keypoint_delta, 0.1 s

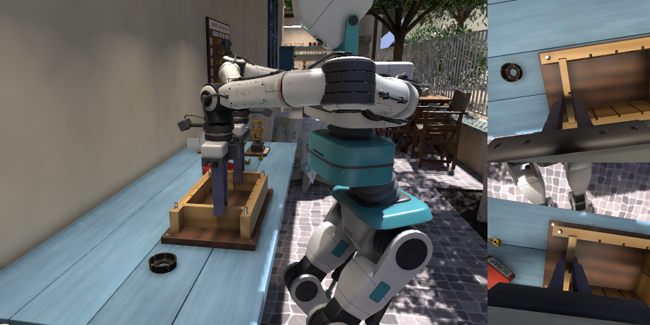R -17 332 1038, 1 100 1, -19 1 -98, 15. L -59 332 810, -1 100 0, 18 0 98, 22. Base. Camera 403, 0 26 96, 100 1 0

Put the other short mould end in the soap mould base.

R500512501496499484502499514 L502472501499501495501501504 B500500500
